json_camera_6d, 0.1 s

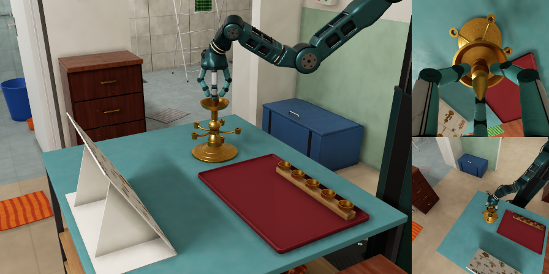R 31 -150 1460, 1 92 40, 85 20 -49, 36, tips 0 -27 152, 23 13 152, -23 13 152. Base. Camera 677, -1 -92 -40
{"arm": {"position": [0.031, -0.150, 1.460], "rotation": [0.529, -0.342, 0.776, 0.848, 0.198, -0.491], "gripper": 0.036, "thumb": [0.000, -0.027, 0.152], "index": [0.023, 0.013, 0.152], "middle": [-0.023, 0.013, 0.152]}, "base": [0.000, 0.000, 0.000]}

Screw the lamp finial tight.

{"arm": {"position": [0.031, -0.150, 1.461], "rotation": [0.216, -0.389, 0.896, 0.976, 0.078, -0.201], "gripper": 0.030, "thumb": [0.000, -0.022, 0.152], "index": [0.019, 0.011, 0.152], "middle": [-0.020, 0.011, 0.152]}, "base": [0.000, 0.000, 0.000]}
